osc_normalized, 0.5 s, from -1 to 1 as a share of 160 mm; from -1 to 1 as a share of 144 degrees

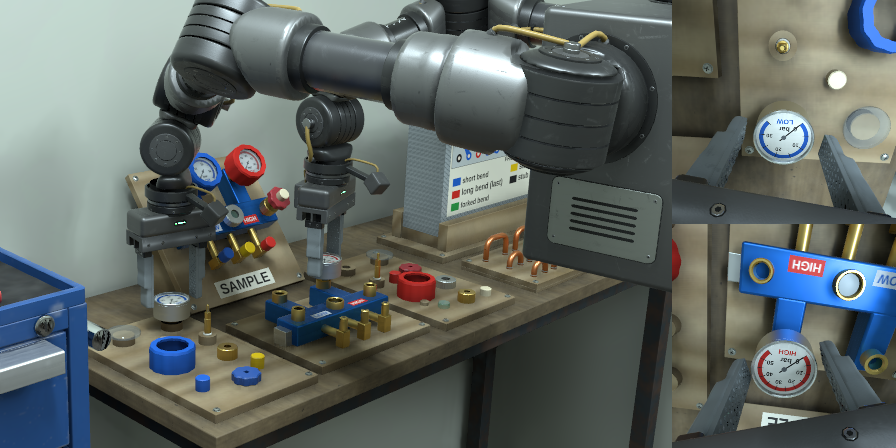R 530 -32 70, 0 0 -100, -22 97 0, 60. L 640 173 51, 0 0 -100, 32 95 0, 63. Base. Camera -340 1237 595, 53 -79 -29, -82 -57 4

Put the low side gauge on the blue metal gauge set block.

[0.000, 0.000, 0.000, 0.000, 0.000, 0.000, -0.10, 0.003, -0.004, -0.054, 0.000, 0.000, 0.000, -0.14, 0.000, 0.000, 0.000]
